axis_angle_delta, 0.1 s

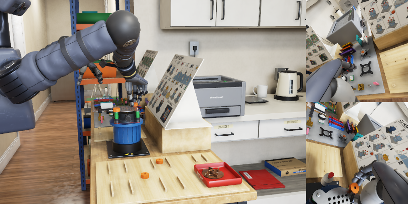R 528 -57 193, 4 2 -100, 83 55 4, 22, tips 15 28 125, 24 64 126, 7 65 125, -10 40 66, -21 39 60. L 471 305 240, 0 0 -100, -100 0 0, 96, tips 15 12 123, 21 -106 124, 4 -106 125, -13 -107 122, -28 -104 102. Base. Camera -62 -1149 446, 52 83 -20, 85 -53 -1

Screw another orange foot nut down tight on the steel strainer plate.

right position: 0.0 0.0 0.0; rotation: 0.00 0.00 -1.00 8.6; gripper: 1.8; thumb: 0.1 0.1 -0.1; index: 0.0 -0.5 0.0; middle: 0.0 -0.4 0.0; ring: 0.0 0.0 0.0; little: 0.1 0.0 -0.1
left position: 0.0 0.0 0.0
base: 0.0 0.0 0.0
